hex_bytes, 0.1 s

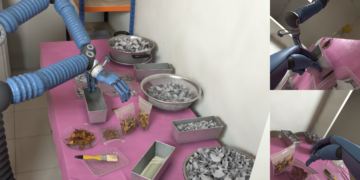R -1 782 1332, 52 85 -5, 59 -40 -70, 24, tips 15 22 145, 23 61 142, 6 60 142, -10 62 137. L -175 889 1565, 13 88 -46, -22 48 85, 0, tips 15 -35 144, 22 -49 143, 5 -50 141, -9 -36 58. Camera 955, 3 49 87, 100 -6 0

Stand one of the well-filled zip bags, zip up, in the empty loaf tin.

8037E882F8008007FFCBA8008008008008008008008008008008008007FB81D8378008007FFFFF800800800800800800800800800800800800
